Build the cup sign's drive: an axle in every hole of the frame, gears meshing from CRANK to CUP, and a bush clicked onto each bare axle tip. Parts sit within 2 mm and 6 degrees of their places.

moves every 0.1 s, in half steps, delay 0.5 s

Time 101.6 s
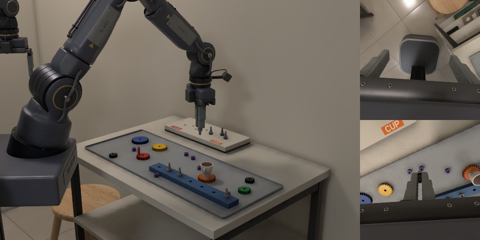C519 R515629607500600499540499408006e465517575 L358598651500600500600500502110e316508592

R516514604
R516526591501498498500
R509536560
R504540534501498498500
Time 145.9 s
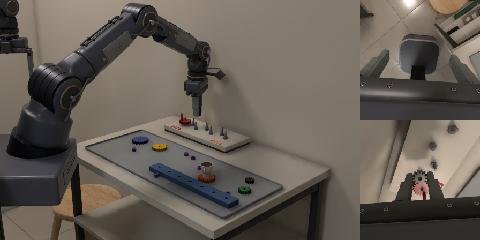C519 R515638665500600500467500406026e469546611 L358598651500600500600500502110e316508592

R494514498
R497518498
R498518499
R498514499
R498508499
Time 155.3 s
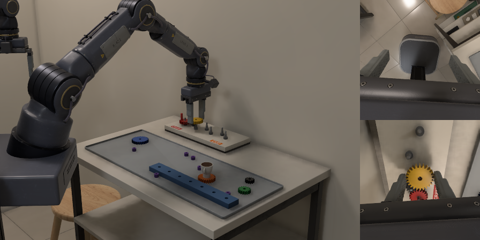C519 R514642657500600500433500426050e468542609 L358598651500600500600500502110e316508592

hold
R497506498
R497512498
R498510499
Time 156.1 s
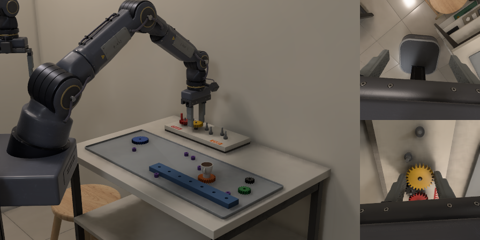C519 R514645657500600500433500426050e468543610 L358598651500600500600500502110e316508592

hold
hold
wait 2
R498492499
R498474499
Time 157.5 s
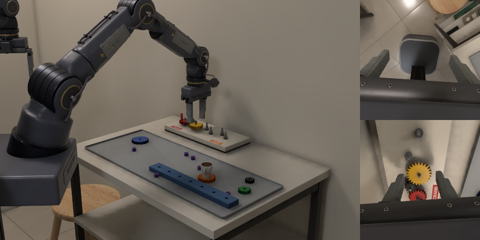C519 R514640655500600500434500425056e467539607 L358598651500600500600500502110e316508592

R527498384500482500500
R527498384500482500500
R527498387500484500500
R529498385500484500500
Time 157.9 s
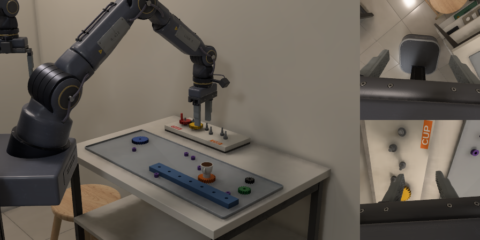C519 R520637632500600500445500416056e471529593 L358598650500600500600500502110e316508592

R527498384500482500500
R527498387500482500500e515498448
R526498388498482499500e515502451
R529498385498484499500
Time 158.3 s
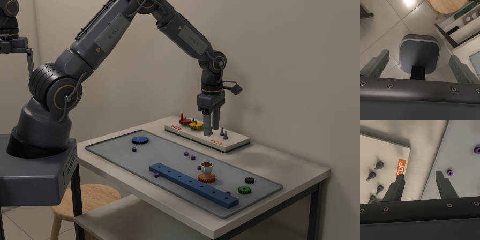C519 R525637611500600501455500411056e473526584 L358598651500600500600500502110e316508592

R526498388500484500500
R526500386500482500500
R529502385500482500500
R526516396500482500500
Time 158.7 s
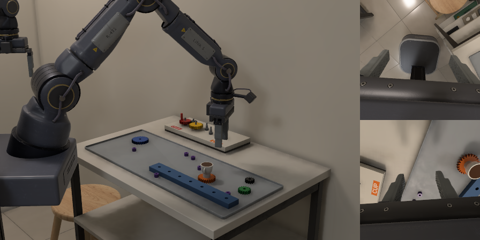C519 R531637587500600501466501406056e475525573 L358598651500600500600500502110e316508592

R522530410500482500500
R512540439498484499500
R506540467498488499500
R501526488
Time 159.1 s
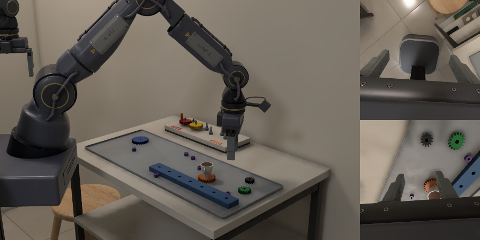C519 R537637564500600500478500402056e478526564 L358598651500600500600500502110e316508592

R498510496500498500500
hold
R498498499
R500500500500500500492
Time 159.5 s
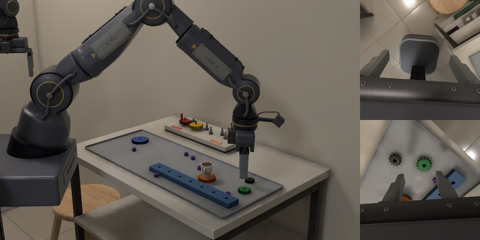C519 R542643545500600500491500400056e484532556 L358598650500600500600500502110e316508592

R501516498500502500500
R501532496
R500536497500504500500
R498528499
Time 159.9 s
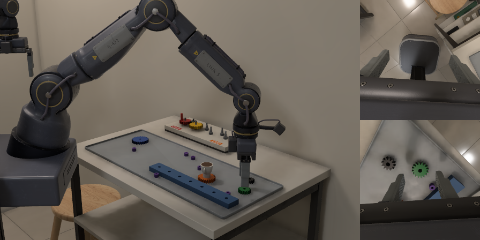C519 R542646544500600500493500400056e486534556 L358598651500600500600500502110e316508592

R498514499
hold
hold
hold
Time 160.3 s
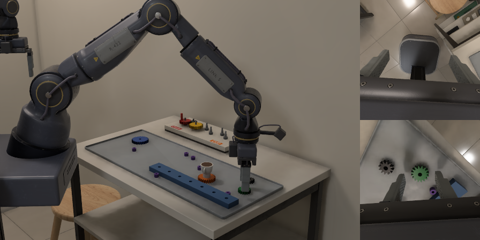C519 R543651544499600500492500400048e487537555 L358598651500600500600500502110e316508592

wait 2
R498498499501500498460
R498498499501500498460
R498498499500502500460
R498498499500502500460
R498498499500500500500
hold
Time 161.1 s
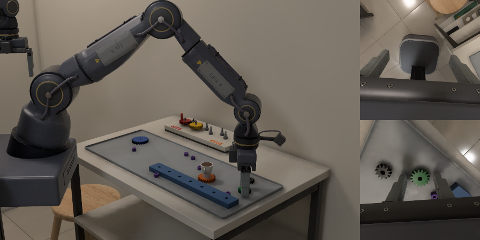C519 R543654544500600500491500400048e489539555 L358598651500600500600500502110e316508592

R498490499
R498478499
R498456503
R496434515
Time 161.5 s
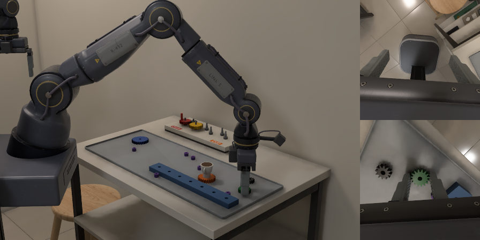C519 R543654544500600500491500400034e489539555 L358598651500600500600500502110e316508592

R492428539
R489440570500502500500
R485460595
R483480606
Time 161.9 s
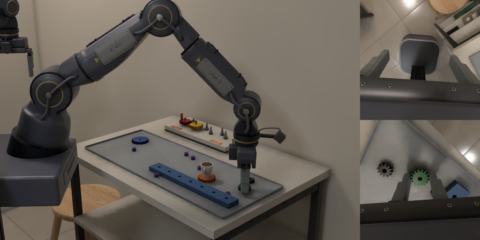C519 R543651544500600500491500400034e488538556 L358598651500600500600500502110e316508592

R482494610
R484498609500502500500e495500536
R484498612
R484498609
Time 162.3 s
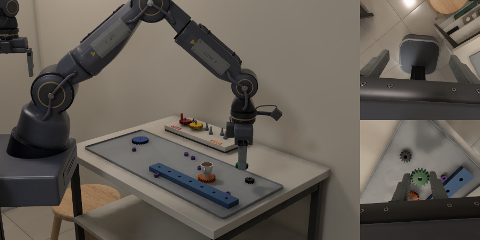C519 R541637557500600500490500401034e481528562 L357598651500600500600500502110e316508592

R482498608
R482498608502502501500
R484498609
R484498609
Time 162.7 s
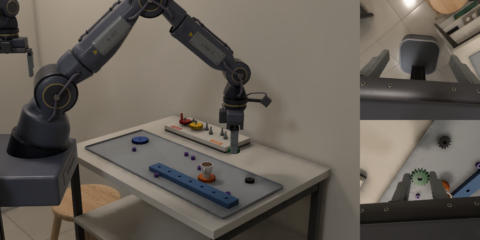C519 R538637578500600500489500401034e479527568 L358598651500600500600500502110e316508592

R483498606
R482498610501502498500
R482498610
R482498610
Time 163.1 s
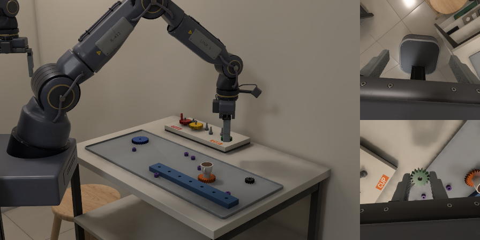C519 R535637601500600500488500401034e478529577 L358598651500600500600500502110e316508592

R486498603
R484498602502502501500
R486502586
R490504565
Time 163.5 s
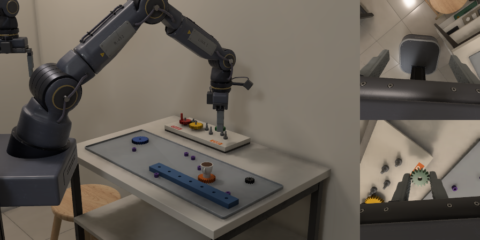C519 R532637625500600500487500401034e477533588 L358598651500600500600500502110e316508592

R493504538
R496500515
hold
hold
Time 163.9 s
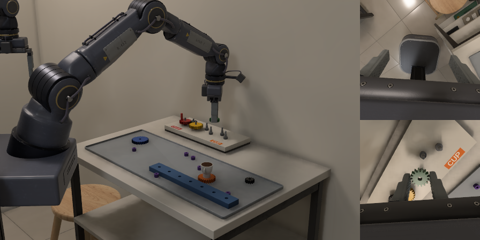C519 R529637647499600500486500401034e476541599 L358598651500600500600500502110e316508592

hold
R487500500
R477502500
R476502502
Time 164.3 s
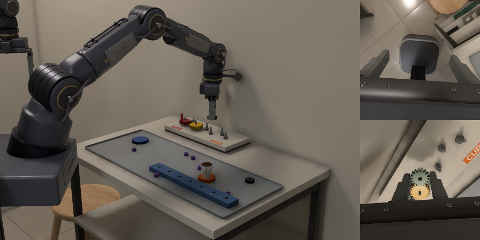C519 R528638654499600500486500401034e475547605 L358598650500600500600500502110e316508592

R482504501
R488508499
R494512498
R497516498
R497518498
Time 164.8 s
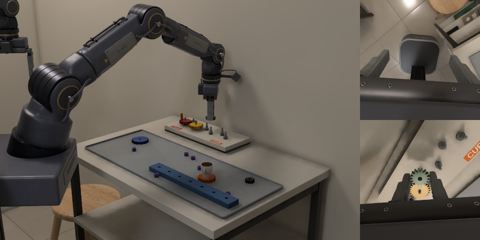C519 R526638654499600500486500401034e475546605 L358598651500600500600500502110e316508592

R498518499
R498516499
R498508499
hold
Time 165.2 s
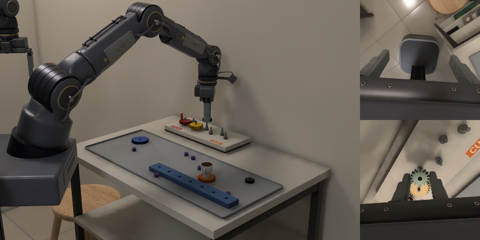C519 R523640654499600500486500401034e474545605 L358598651500600500600500502110e316508592

hold
hold
R497504498
R497512498
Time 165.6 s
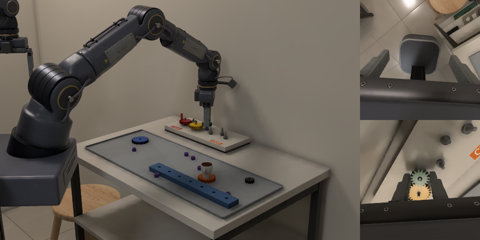C519 R523645654499600500486500401034e475547606 L358598651500600500600500502110e316508592

hold
R498502499
hold
hold
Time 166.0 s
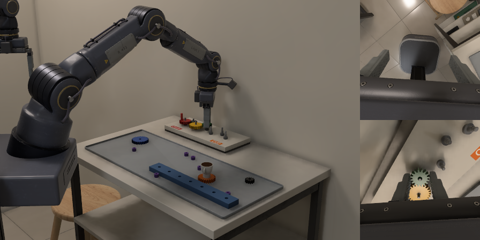C519 R523645654499600500486500401034e475548606 L358598651500600500600500502110e316508592

R498500499498500499510
R498500499500500500506
hold
hold
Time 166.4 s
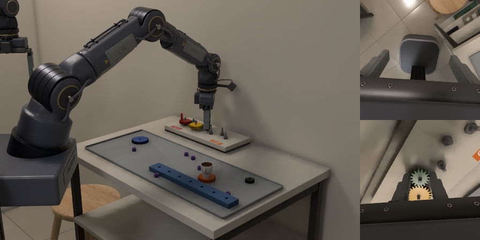C519 R523647654499600500486500401034e475548607 L358598651500600500600500502110e316508592

hold
hold
R498484499
R498462499
R486450495500492500500
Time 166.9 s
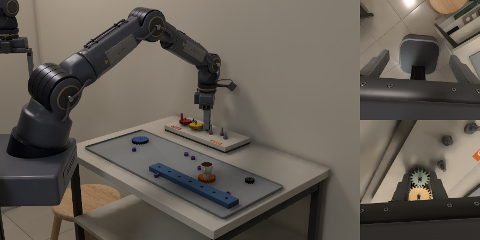C519 R523647654499600500486500401037e475549607 L358598651500600500600500502110e316508592

R464452487498478499500e486452479
R439466483500466500500
R424480481500464500500
R415490479500464500500
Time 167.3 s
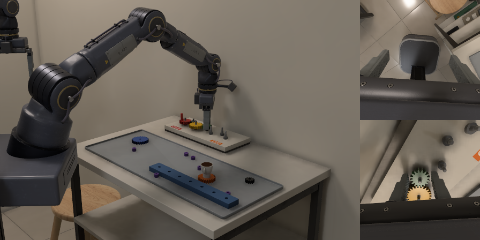C519 R523646655499600500486500401040e475548607 L358598651500600500600500502110e316508592

R412496477500462500500
R412496477500462500500
R409498477500462500500
R410498476500464500500
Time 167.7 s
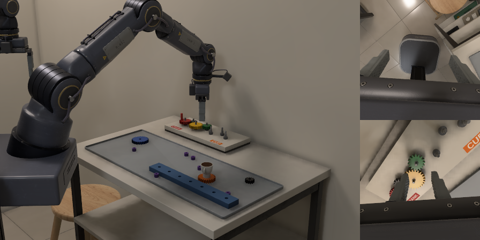C519 R515637652499600500503500400040e470536601 L358598650500600500600500502110e316508592

R410498476500464500500
R412500477500464500500
R413504478500464500500
R418514479500462500500
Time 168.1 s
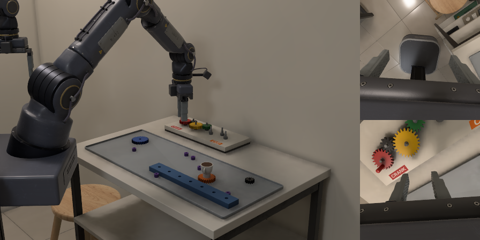C519 R499637649500600500527500404040e466528598 L358598651500600500600500502110e316508592

R428526482500464500500
R444536484499466502500
R469538491499470502500
R486530495500478500500
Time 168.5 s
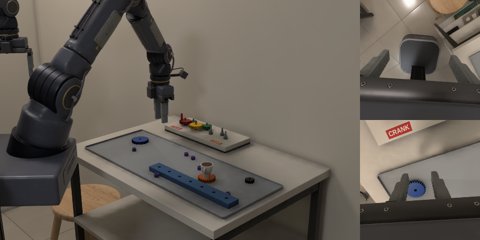C519 R481637644500600500551500414040e460521594 L358598651500600500600500502110e316508592

hold
hold
R498498499
hold
